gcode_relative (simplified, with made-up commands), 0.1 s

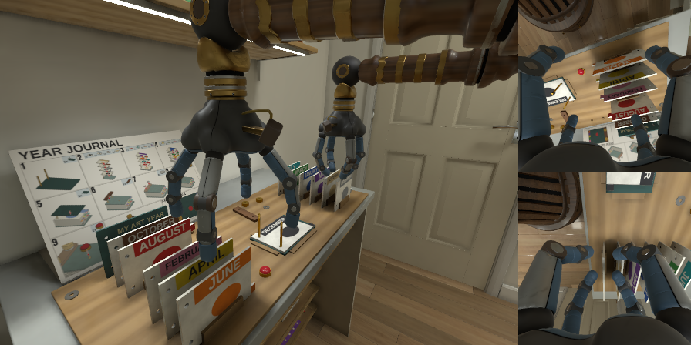R 493 -204 953, 0 1 -100, 71 -71 -1, 54, tips 0 -40 179, 33 0 180, 0 33 179, -33 0 179. L 505 252 987, 0 0 -100, -45 89 0, 178, tips 0 99 179, 98 0 179, 0 -99 179, -98 0 179. Base. Camera 249 504 1168, 59 -75 -30, -79 -61 -1

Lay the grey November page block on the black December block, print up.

T1 G91 G1 X-1.1 Y-16.5 Z-3.3 A0.0 B0.0 C0.0 S38.7
T1 M100 (thumb) 0.0 2.1 0.0
T1 M100 (index) 1.3 0.0 -0.3
T1 M100 (middle) 0.0 1.1 0.1
T2 G91 G1 X0.0 Y0.0 Z0.0 A0.0 B0.0 C0.0 S178.4
